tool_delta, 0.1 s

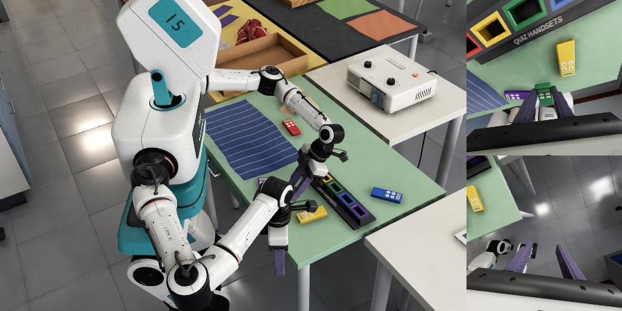R 28 1086 830, 0 100 0, -6 0 -100, 62. L 90 1193 1187, -49 87 -6, 20 4 -98, 39. Base. Camera 1999, -6 65 76, 100 9 0

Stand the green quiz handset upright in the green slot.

R500500500 L515498476504527493491 B500500500
